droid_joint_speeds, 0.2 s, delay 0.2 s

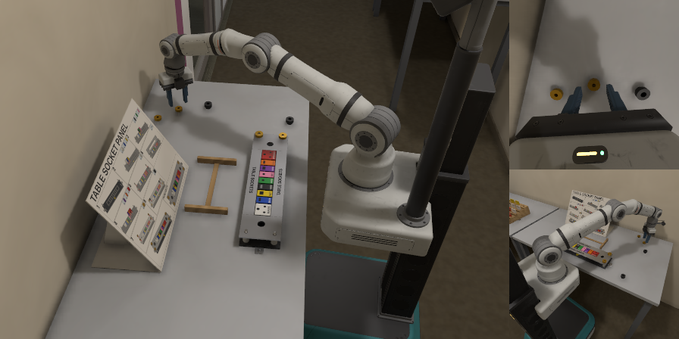R joints 23 68 43 0 69 27, 747 -292 46, 1 0 -100, -77 -64 0, 46. Torso joints 480. Base. Camera 179 1176 1145, 14 -72 -68, -98 -20 1

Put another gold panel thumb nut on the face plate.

[0.00, 0.10, -0.03, 0.00, -0.06, 0.04, 0.58, 0.000, 0.000, 0.000, 0.00]
